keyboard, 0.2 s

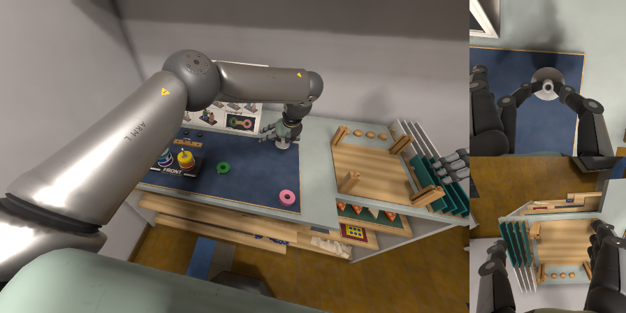R 574 356 232, 0 100 0, -98 0 20, 126, tips 0 -75 145, 23 74 147, 0 74 147, -23 74 147. L 197 517 519, 8 94 34, 98 0 -22, 13, tips 0 17 144, 23 -91 138, 0 -14 146, -23 -92 138. Base. Head 12 50. Camera 596, 0 77 64, 100 0 0

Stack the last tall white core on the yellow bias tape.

L> a44 r17 s10 q5 x12 index 0 3 3 ring 0 4 2
